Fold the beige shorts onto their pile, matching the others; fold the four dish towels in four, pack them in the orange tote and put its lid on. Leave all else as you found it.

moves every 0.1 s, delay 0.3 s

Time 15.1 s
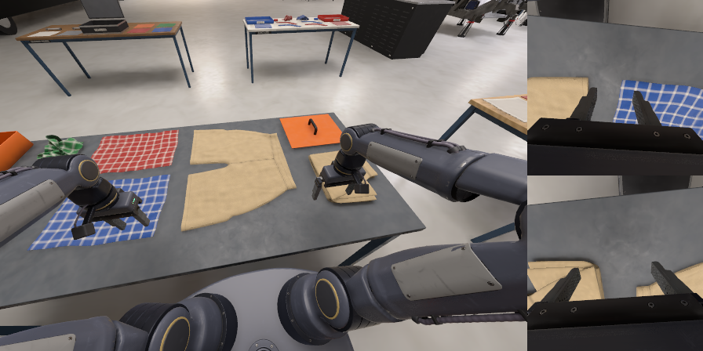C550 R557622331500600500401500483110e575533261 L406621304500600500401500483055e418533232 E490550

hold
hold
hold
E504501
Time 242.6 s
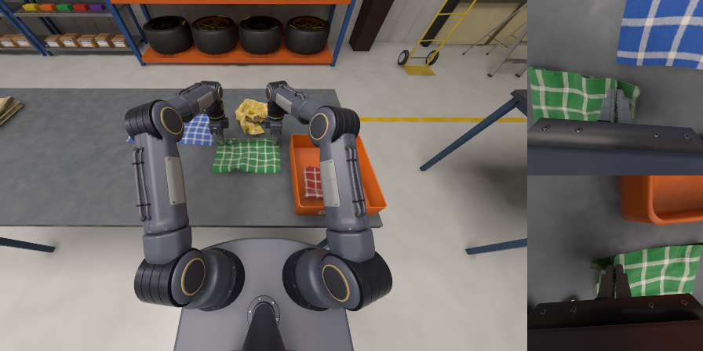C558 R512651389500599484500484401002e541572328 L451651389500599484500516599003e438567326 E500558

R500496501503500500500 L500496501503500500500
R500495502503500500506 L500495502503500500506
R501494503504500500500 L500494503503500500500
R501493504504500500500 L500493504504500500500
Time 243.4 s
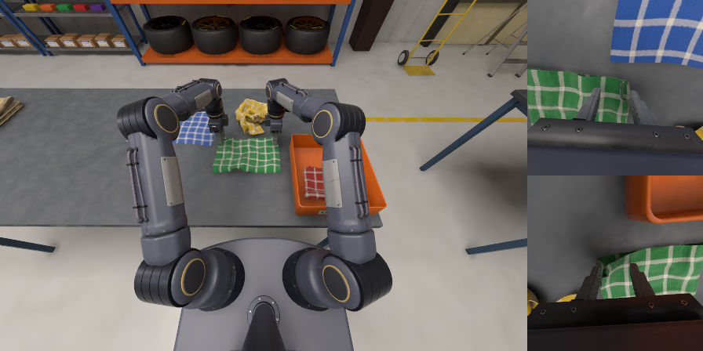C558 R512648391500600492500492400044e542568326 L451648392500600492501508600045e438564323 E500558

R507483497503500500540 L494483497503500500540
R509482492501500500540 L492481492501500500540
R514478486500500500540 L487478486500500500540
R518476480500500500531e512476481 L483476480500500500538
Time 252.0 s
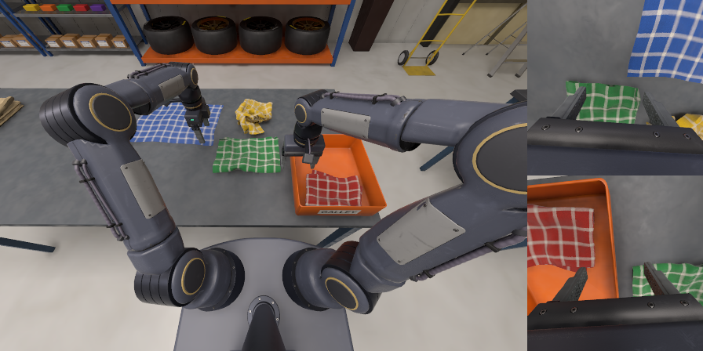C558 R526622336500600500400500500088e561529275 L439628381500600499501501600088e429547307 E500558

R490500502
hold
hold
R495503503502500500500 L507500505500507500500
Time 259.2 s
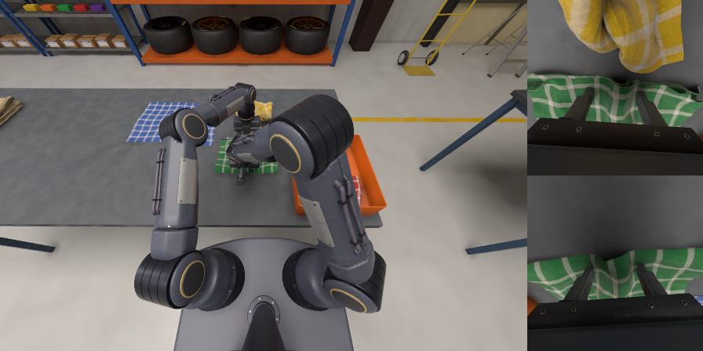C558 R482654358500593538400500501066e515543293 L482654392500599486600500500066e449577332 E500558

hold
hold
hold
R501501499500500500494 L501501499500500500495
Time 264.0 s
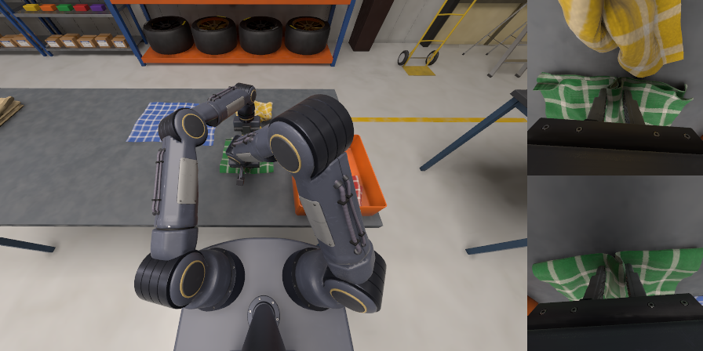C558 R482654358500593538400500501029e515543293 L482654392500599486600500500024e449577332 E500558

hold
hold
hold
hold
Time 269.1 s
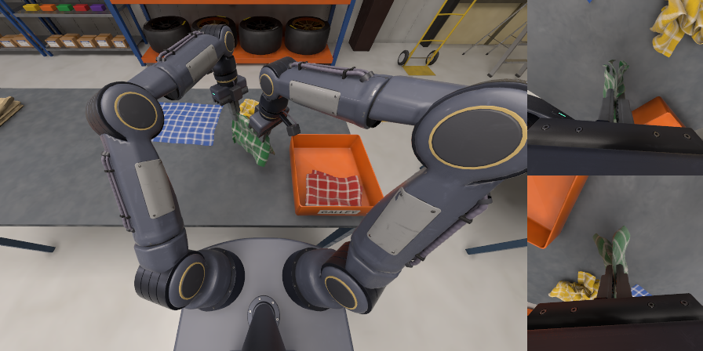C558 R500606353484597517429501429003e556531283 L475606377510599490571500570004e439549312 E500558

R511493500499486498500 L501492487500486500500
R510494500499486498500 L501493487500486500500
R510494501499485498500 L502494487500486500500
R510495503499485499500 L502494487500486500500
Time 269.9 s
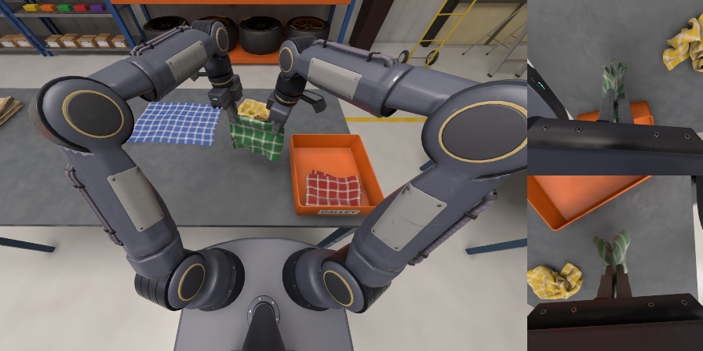C558 R509600354483598506465500406003e562532285 L476600367514599495536500593004e435540300 E500558

R508497505499486498500 L505497487499486500500
R507498505499486498500 L505497487500486500500
R506498504500487499500 L505498488500487501500
R504499502500491499500 L503498491500491500500
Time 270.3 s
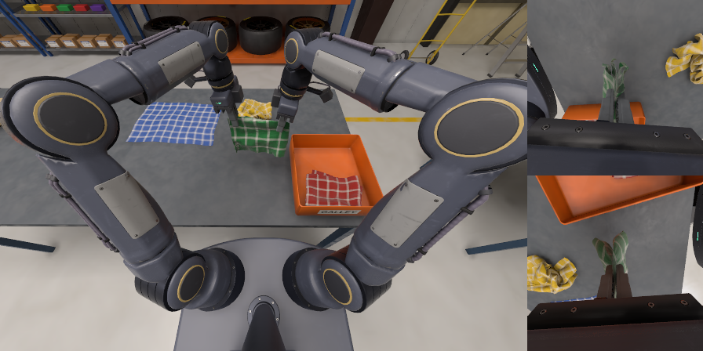C558 R513598357485599503485501401003e562533288 L477599362515599497515501599004e434536294 E500558

L501499496500497500500
hold
R500499499
L500499499
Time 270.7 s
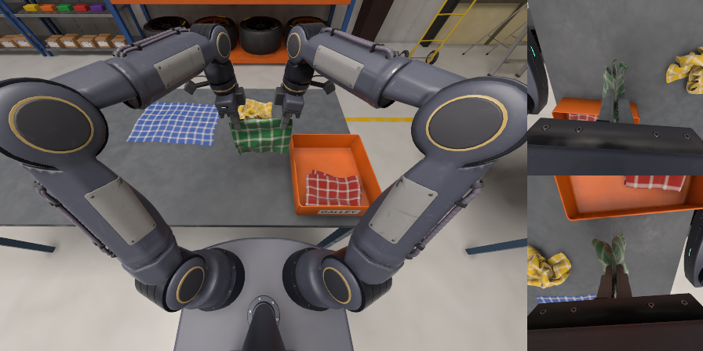C558 R515598358486599500500500400003e562535291 L479598358515599499500501600004e434534290 E500558

hold
hold
hold
hold
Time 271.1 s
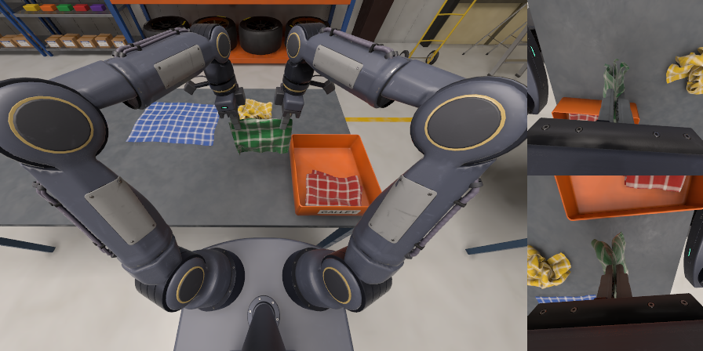C558 R515598358486599500500500400003e562535291 L479598358514599499501501600004e434534289 E500558

hold
hold
hold
hold
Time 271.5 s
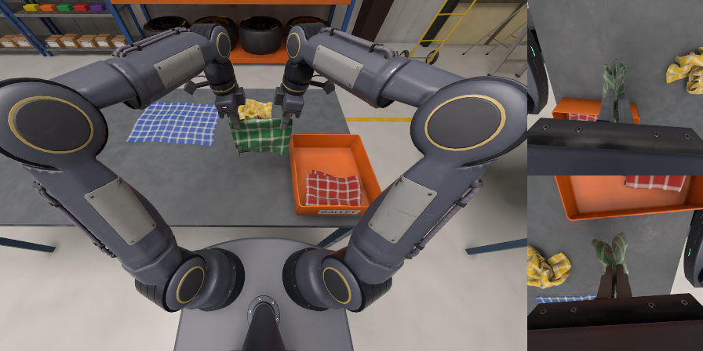C558 R515598358486599500500500400003e562535291 L479598358514599499501501600004e434534289 E500558

hold
R523499499502500500500 L522499499502500501500
R545499500504500499500 L545499500504499501500
R559499500506500499500 L558499500506500501500
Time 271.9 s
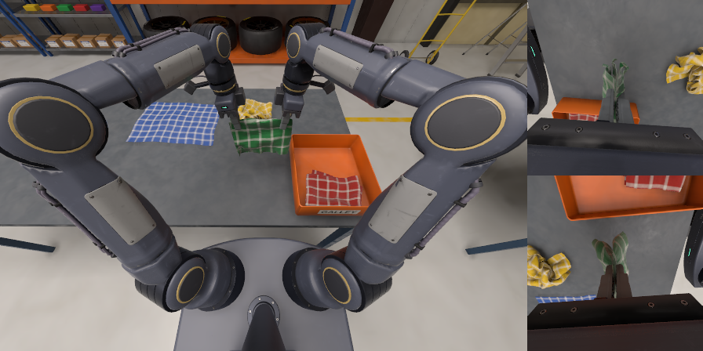C558 R515598358486599500500500400003e562535291 L479598358514599499501501600004e434534289 E500558

R555500501505500499500 L554500501506500501500
R551500501505500499500 L550500501506500501500
R548500501505500499500 L547500501505499501500
R544499501505500498500 L543499501505499500500
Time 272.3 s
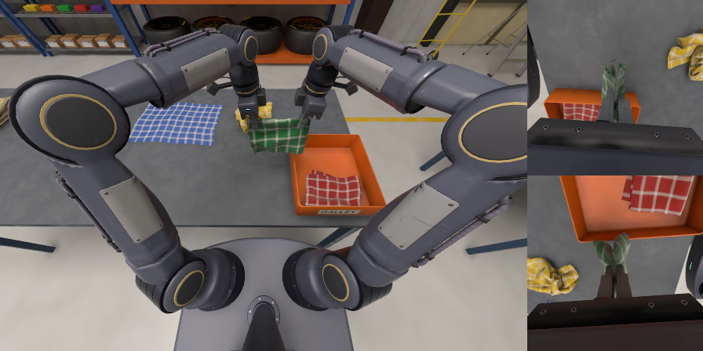C558 R532598359487599506500506400003e568533285 L496598359513599505501495600004e440535292 E500558

R543500501505500498500 L542499501505500500500
R539500501505500499500 L539500502506500500500
R537500501505500499500 L537500502506500501500
R533500501505500499500 L533500502505500501500
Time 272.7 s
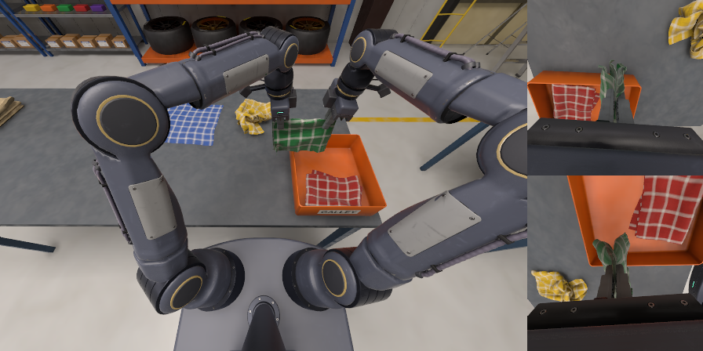C558 R551598360488599512500512401003e575532277 L515598360512599512500488599004e452537296 E500558

R531501502506500498500 L531501502505500501500
R529504503507501498500 L529504503507499501500
R529508503509501498500 L529508503510499502500
R527514504510501498500 L527514504510499502500
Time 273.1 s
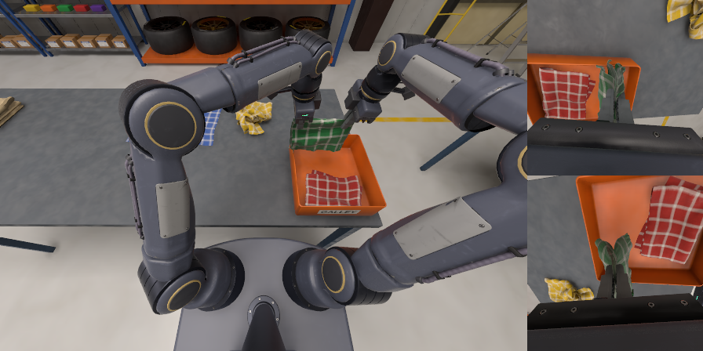C558 R566599360489598519500519402003e577532272 L531599361510598519501481598004e463539299 E500558

R524517505510501497500 L524518505510499502500
R518520506510501497500 L518520506510500502500
R512520506510501497500 L512520506510500502500
R506519505508500498500 L505520505508500501500
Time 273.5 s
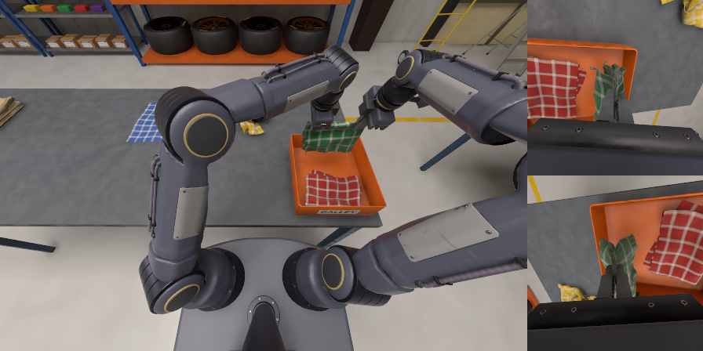C558 R578604362492595531499531405003e579532268 L543604363507595531500469595004e474542298 E500558

R502518505505500499500 L501519505505500500500
R499518507504500500500 L498518507504500500500
R499519508504500500500 L498518508504499500500
R499519508504500500500 L498518508504499500500
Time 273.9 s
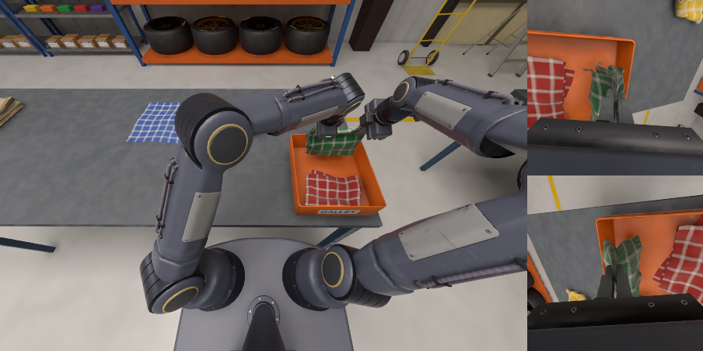C558 R583612365495591542500542409003e579532267 L548612365505591542501458591004e480544297 E500558

R500518508504500500500 L499518508504500500500e508504500
R499519509504500500500 L499519509504500500500
R499517509504500499500 L499518509504500500500
R499510505 L498511505
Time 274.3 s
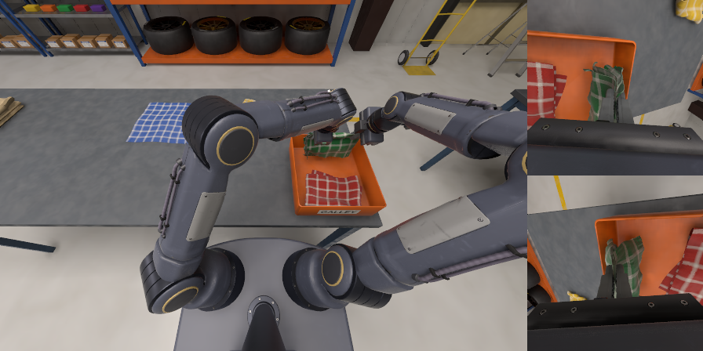C558 R583620369495588547500547412003e580533271 L547620369505588547500453588004e483546298 E500558

R499503501 L498503502
hold
L499499499
hold
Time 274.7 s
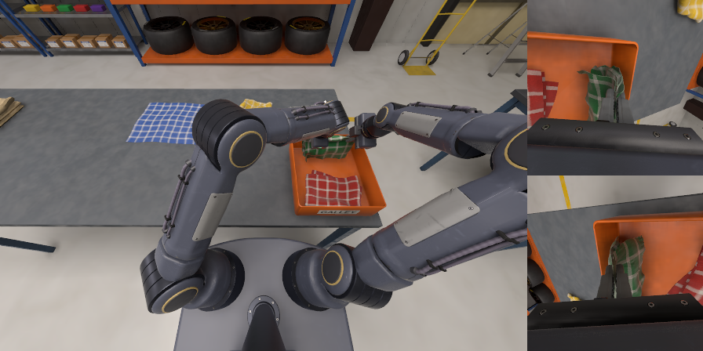C558 R583627372495586550500550414003e581535275 L547627372505587550500450587004e485548298 E500558

hold
hold
R498498499 L497498499
hold
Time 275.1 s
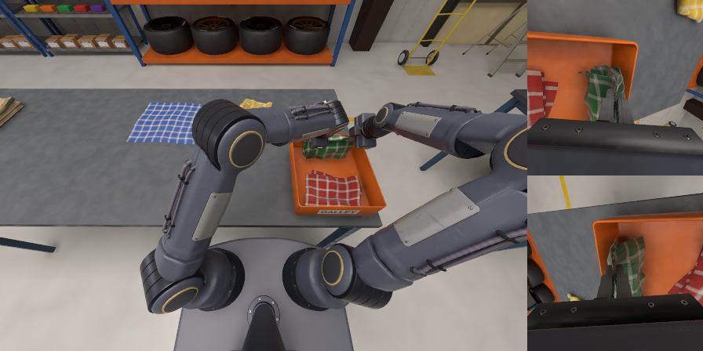C558 R583627372495586550500550413003e581535276 L547627372505586550500450587004e485548299 E500558

L498499499
hold
hold
hold
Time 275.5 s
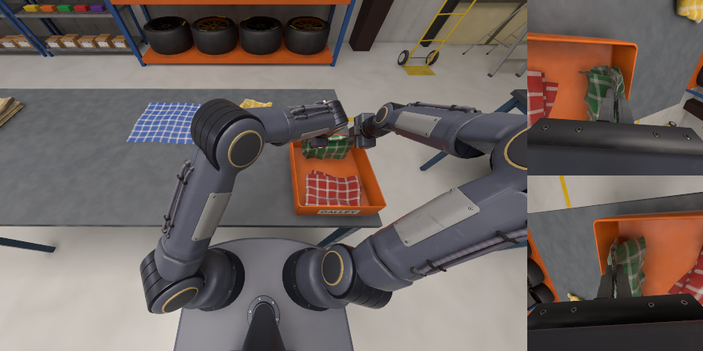C558 R583626372495586550500550413003e581534276 L547626372505586550500450587004e485548299 E500558

hold
R500501506 L499501505
R500504511500501500500 L499503511
R500506512 L499506511
R500506506 L499507506
R500507499501500500500 L499507499
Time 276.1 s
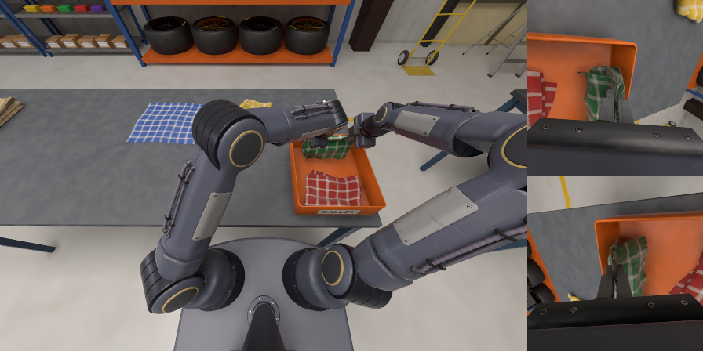C558 R583627374495586550500550413003e581535277 L547627374505586550500450587004e485548299 E500558

R499509494 L499509494
R499510490 L499511489
R499511487 L499511487
R500511485 L499511485
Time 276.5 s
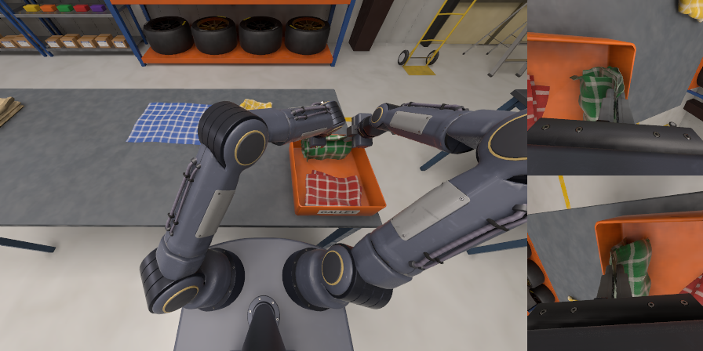C558 R583630375495586550499550413003e582536280 L547630375505587550500450587004e486551301 E500558

R499511485 L498511485
R499511485 L498511485
R499511484 L499510484
R500510484 L499510484
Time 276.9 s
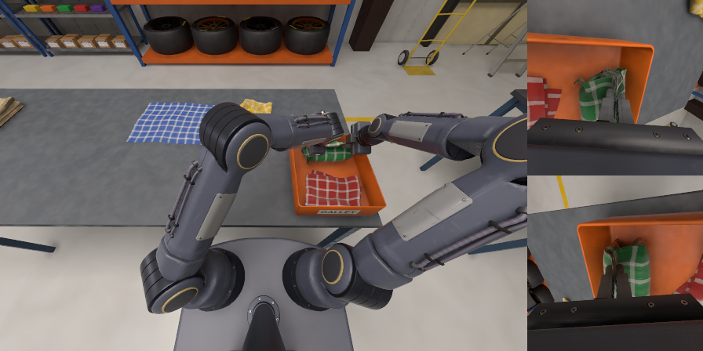C558 R583635370495586550499550413003e583536279 L547635371505586550500450587004e488550299 E500558

R500510483 L499510483
R499509484 L499510483
R499509484 L499509484
R499509485 L499509485
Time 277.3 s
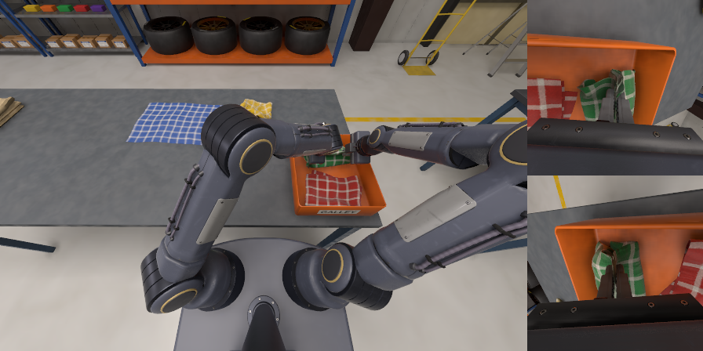C558 R583640364495586550499550414003e583536278 L547640364505586550500450587004e489549296 E500558

R499508486 L499508486
R499507487 L499508487
R499508487 L498508487
R500507487 L499507487
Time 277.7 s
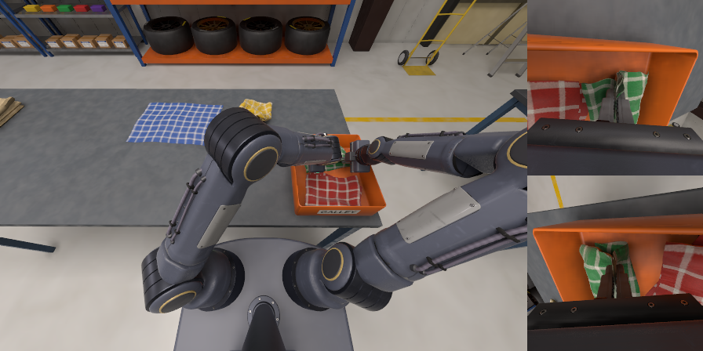C558 R583644358495586550499550414003e584536276 L547644358505586550500450587004e491548293 E500558

R500507487 L499507487
R499506488 L499507488
R499506489 L498506489
R500504492 L499503493
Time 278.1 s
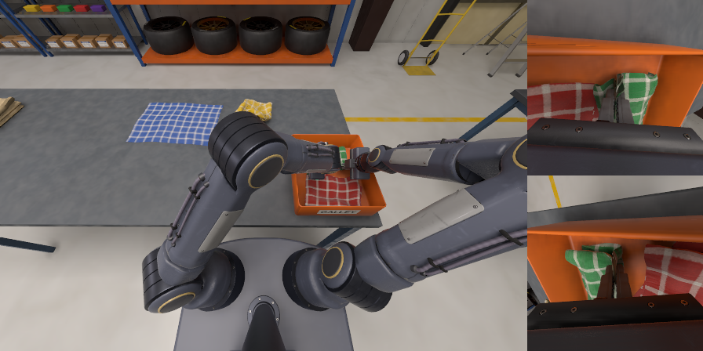C558 R583648353495586550499550414003e585536275 L547648353505586550500450587004e493548290 E500558

hold
L498500498500500500500
R499499500 L498500499
hold
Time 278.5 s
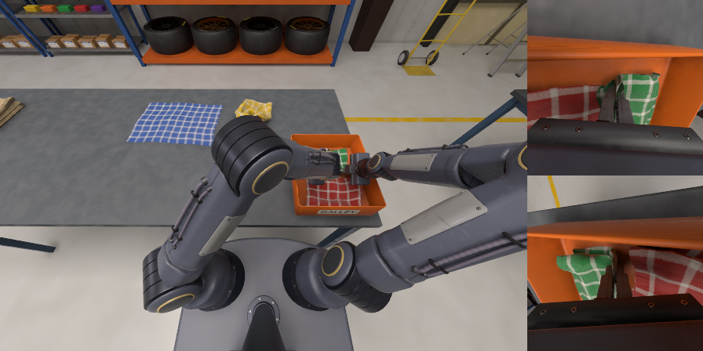C558 R583650350495586550499550414004e586536274 L547650350505586550500450586004e495547288 E500558

L499500499500500500500
hold
R500494501 L499494501
R500485504 L499486505
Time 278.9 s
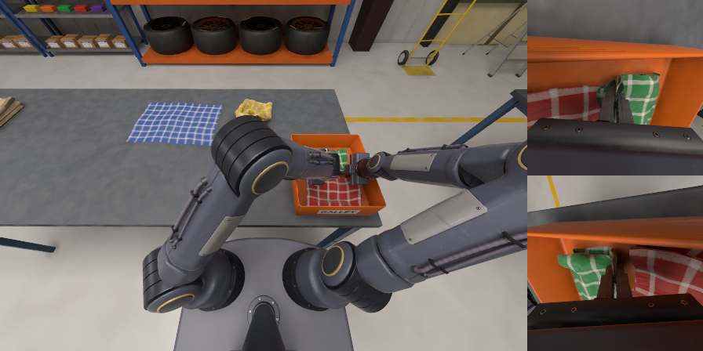C558 R583650350495586550499550414004e586536274 L547650350505586550500450586004e495547288 E500558

R500478507 L499479508
R499475509 L499476509
R499475510 L499475509
R500473511500500499500 L499472511500500500500
R500471512 L499471512
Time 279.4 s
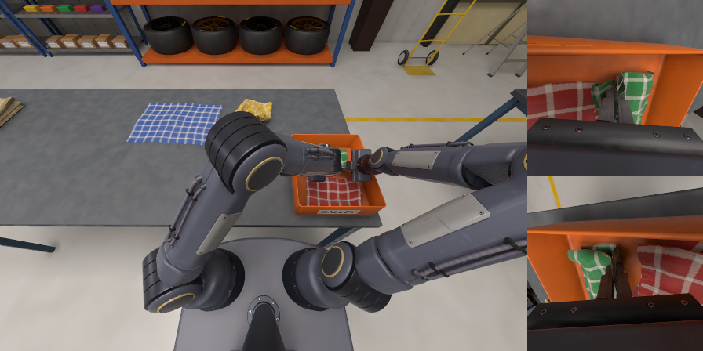C558 R583645352495586550499550414003e585535271 L547645352505586550500450587004e492546289 E500558

R499468513 L499468513501500500500
R499465514501500500500 L499464514502500500500
R500461515502500500500 L499461515
R500460516 L499460516502500500500
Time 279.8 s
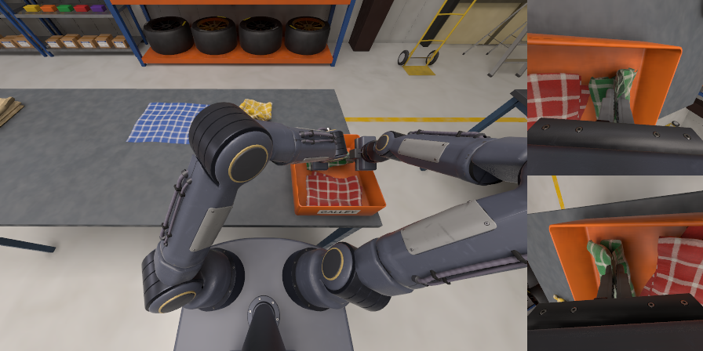C558 R583634356495587550499550413003e582533267 L547635356506587550500450587004e487544290 E500558

R499462518502500500500 L498462518
R499467519 L499467519
R499472521502500500500 L499472521502500500500
R500479526502500499500 L499479526
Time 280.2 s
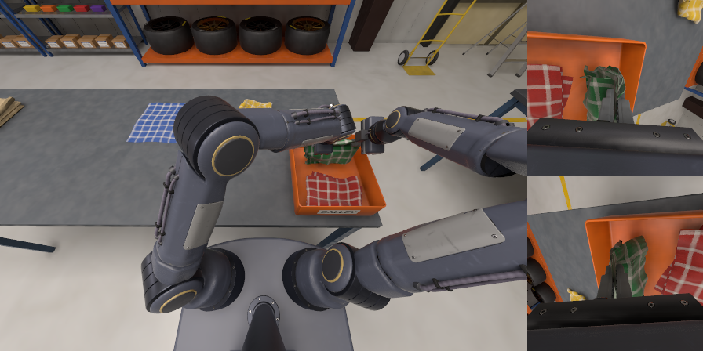C558 R583619363495586551500551414003e581532264 L547619363506586551501449586004e483542292 E500558

R499485531502500499500 L499485531503500500500
R499488537503500500500 L499489537503499500500
R499490540503500500500e499509532 L499490540503500500500
R499492535503500500500e497508529 L498492535503500500500
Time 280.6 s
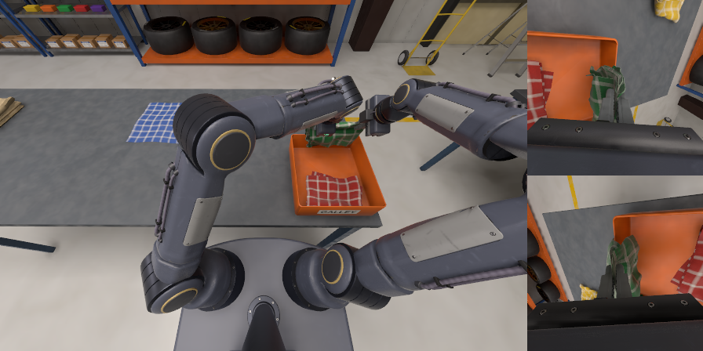C558 R583608372495585553500553415003e581532267 L547608372506585553501447585004e482544295 E500558

R499493528503500499500 L498493528503500500500
R500500516503500499500 L499500517503500499500
R500510507 L499510507
R499521502 L499521502
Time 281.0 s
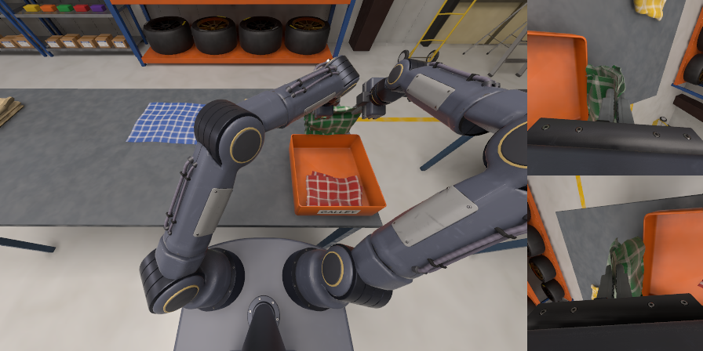C558 R583604387494583555500555417003e581535279 L547604387505583555501445583004e485551302 E500558

R499528500 L499528500
R500530499 L499530500
R500527499 L499527499
R499521497 L498521497
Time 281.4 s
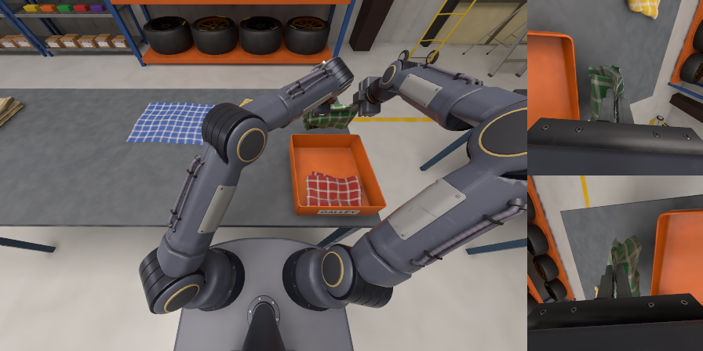C558 R583608393495582557500557418003e581537284 L547608392506582557500443582004e486554305 E500558

R499514495 L498514494
R499509490 L499509490
R500507486 L499507486
R500505483 L499505483
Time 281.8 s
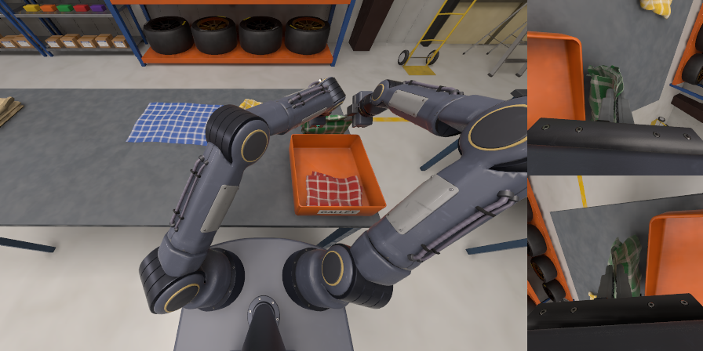C558 R583619392495582557500557418003e582539287 L547619392506582557500443582004e487556306 E500558

R499505481 L498505481
R499505481 L498505481
R499505481 L499506481
R499506482 L499505482
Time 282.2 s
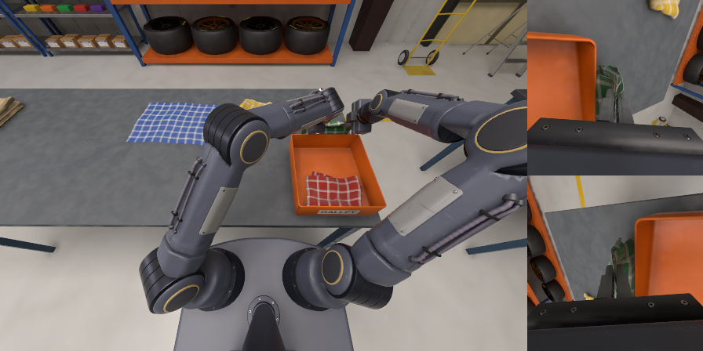C558 R583623387495582557500557418003e583538284 L547623388506582557500443582004e487553303 E500558

R499506483499500500500 L499506483499500501500
R499506484498500500500 L499506484
R500506483 L499507483498500500500
R500506483498501500500 L499506482
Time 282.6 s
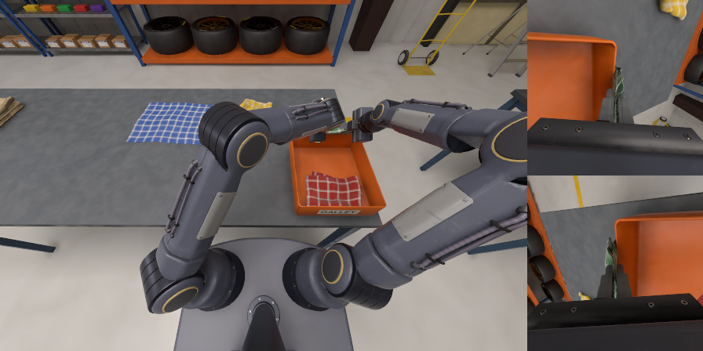C558 R583626380495582557500557418003e583536279 L547626380506582557500443582004e487550299 E500558

R499506482 L499506482498500500500
R499504487499500500500 L499504487
L499501494
hold
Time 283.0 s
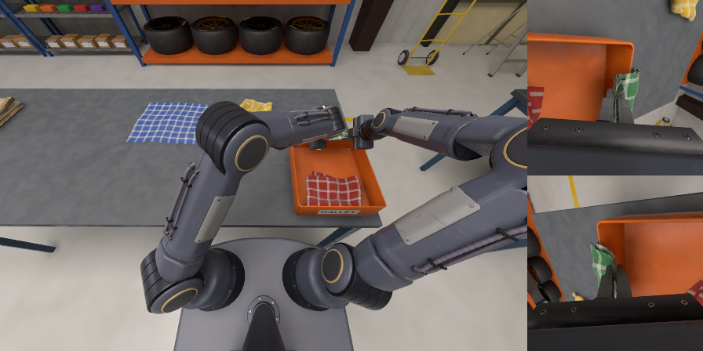C558 R583629374495583555500555417004e583535276 L547629374506583555501444583004e487548297 E500558

hold
hold
hold
hold
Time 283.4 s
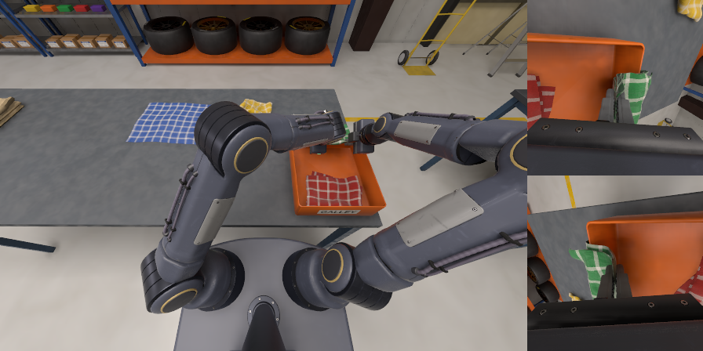C558 R583630371495584554500554416004e583535275 L547630371506584554501445584004e487547296 E500558

hold
hold
hold
hold
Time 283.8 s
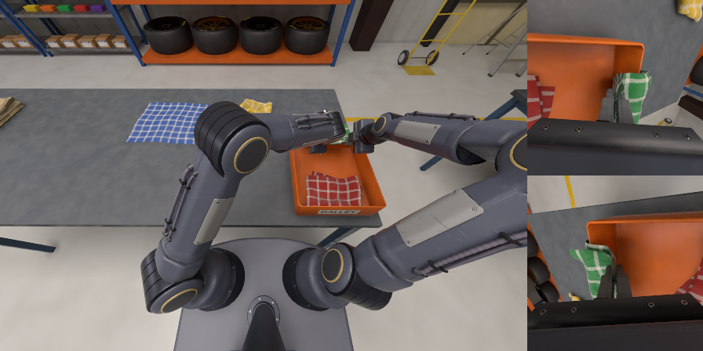C558 R583630371495584554500554416004e583535275 L547630371506584554501445584004e487547296 E500558

hold
R499500499 L499500499
R499505498499500499500 L499505498499499500500
R499511496 L498511496
R499514495499500500500 L498514495499500500500
R499513494499500500500 L499514494499500500500
R499513494498500500500 L499514494498500500500
R499513493 L499514493498499500500
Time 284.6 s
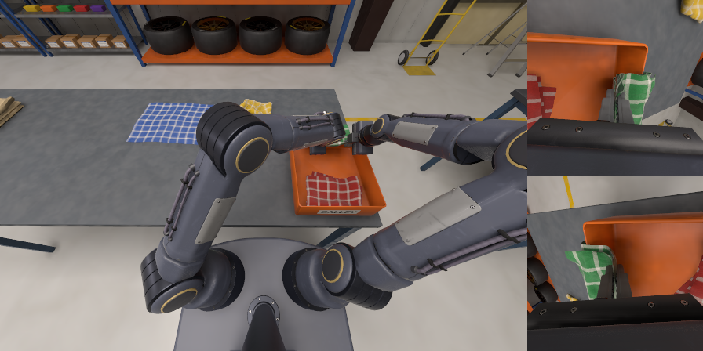C558 R583632370495584553500553415004e583535276 L547632370505584554500446584004e488548296 E500558

R500513493499500499500 L499512493
R500512492 L499512491499500500500
R499512490499500500500 L498512491
R499512490 L498512490
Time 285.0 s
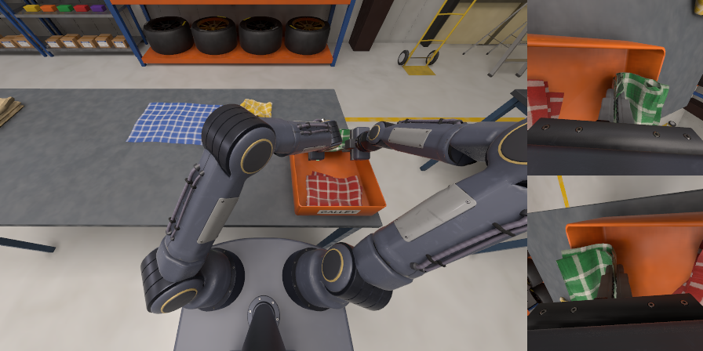C558 R583638368495586551500551414003e584537278 L547638368505586551500448586004e489549297 E500558

R499511489 L499511489499500500500
R499509489 L499509489
R499507489 L499507489
R499506489499500500500 L499506489
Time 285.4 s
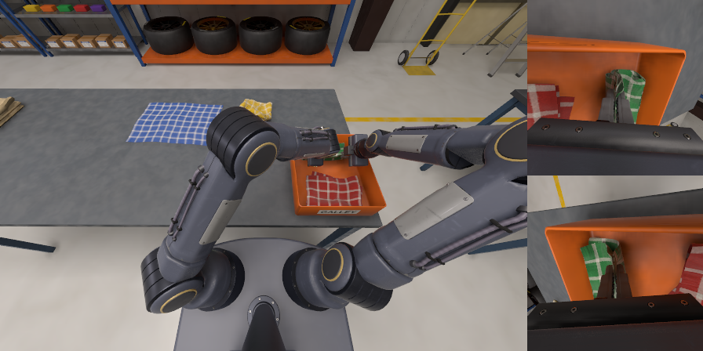C558 R583644365495586550500550414003e585537280 L547644365505586551500449586004e491550296 E500558

R500505489 L499505489
R500504489 L499505488
R499504488 L499504488
R499503487 L498503488
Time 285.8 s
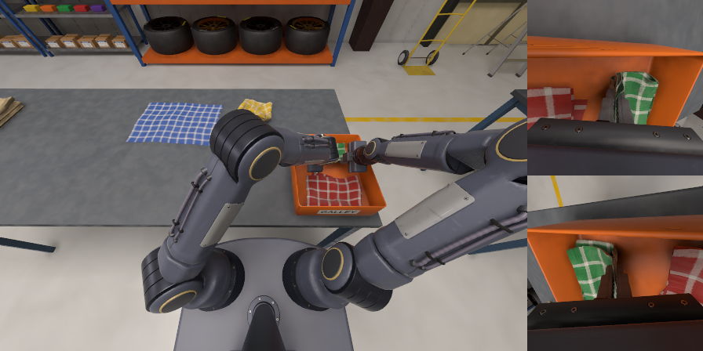C558 R583648360495586550500550413004e586538279 L547648361505587550500450587004e493550294 E500558

R499502488 L499502488
R499501488 L499501488
R499500492 L499501492
L499500496
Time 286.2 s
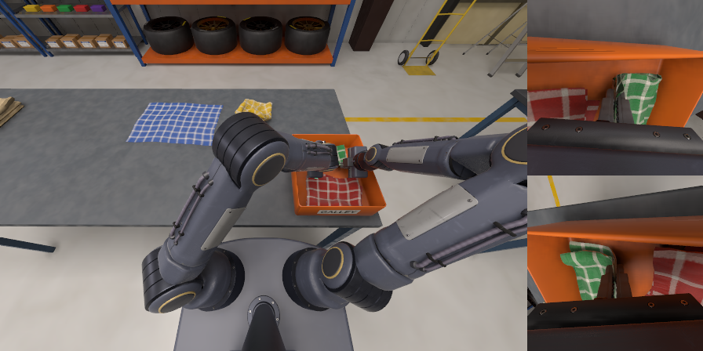C558 R583650356495587550500550413004e586537278 L547650356505587550500450587004e494549292 E500558

hold
hold
R500497498500500500516 L499498498500500500516
R500496497 L499496497
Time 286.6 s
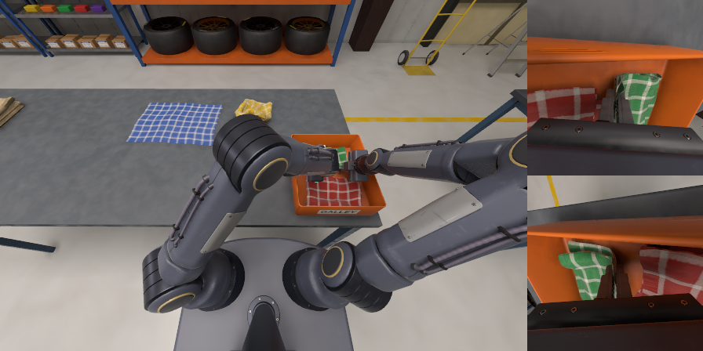C558 R583650353495587550500550413004e586537276 L547650353505587550500450587004e495549290 E500558

hold
hold
hold
hold
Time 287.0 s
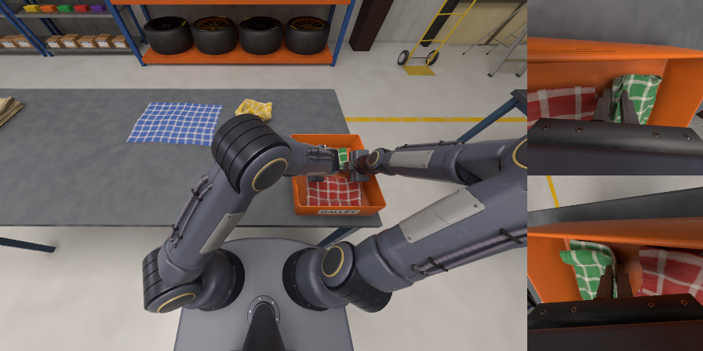C558 R583649352495587549500549413012e586537275 L547649352505587550500450587020e494548289 E500558

R499498499
hold
hold
hold
R499497499499500499500 L499496498499500500500
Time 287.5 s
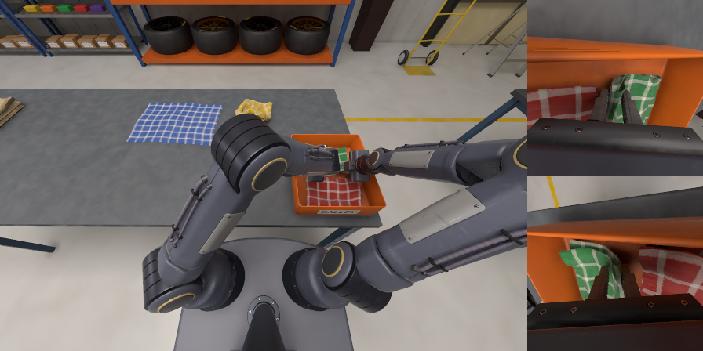C558 R583649352495587549500549413020e586537275 L547649352505587550500450587020e494548289 E500558

R499494498498500499500 L500494497498500500500
R499493497498500500500 L500493497497500499500
R499494496497501500500 L500493497497500499500
R499495495497501500500 L499494496497500500500
R499496495497500500500 L499496495496500500500
